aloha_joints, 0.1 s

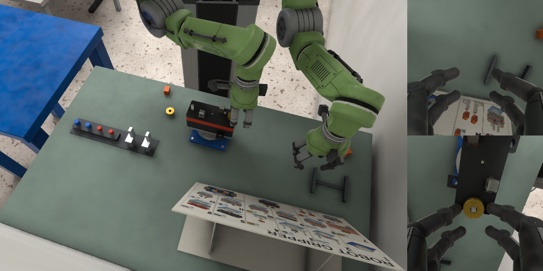R joints -47 -16 48 80 121 146 -9, 331 73 929, 0 0 -100, -100 4 0, 33, tips 18 -26 146, 18 24 147, -18 22 146, -18 -22 146. L joints 10 -12 42 80 125 141 25, 455 264 910, 0 0 -100, 0 100 0, 42, tips 18 29 146, 18 -29 147, -18 -29 146, -18 29 146. Torso joints 800. Base. Camera 770 -7 1603, -48 -2 -88, -4 100 -1
[0.175, -0.210, 0.727, 1.398, 2.186, 2.465, 0.437, 0.33, 0.018, 0.029, 0.146, 0.018, -0.029, 0.147, -0.018, -0.029, 0.146, -0.018, 0.029, 0.146, -0.824, -0.285, 0.838, 1.400, 2.115, 2.554, -0.166, 0.26, 0.018, -0.026, 0.146, 0.018, 0.024, 0.147, -0.018, 0.022, 0.146, -0.018, -0.022, 0.146, 0.800, 0.000, 0.000, 0.000]

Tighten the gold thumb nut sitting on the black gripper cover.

[0.175, -0.209, 0.726, 1.397, 2.186, 2.464, 0.438, 0.34, 0.018, 0.029, 0.146, 0.018, -0.029, 0.146, -0.018, -0.029, 0.146, -0.018, 0.029, 0.146, -0.836, -0.337, 0.907, 1.364, 2.144, 2.515, -0.503, 0.08, 0.018, -0.017, 0.147, 0.018, 0.018, 0.147, -0.018, 0.018, 0.146, -0.018, -0.018, 0.147, 0.800, 0.000, 0.000, 0.000]
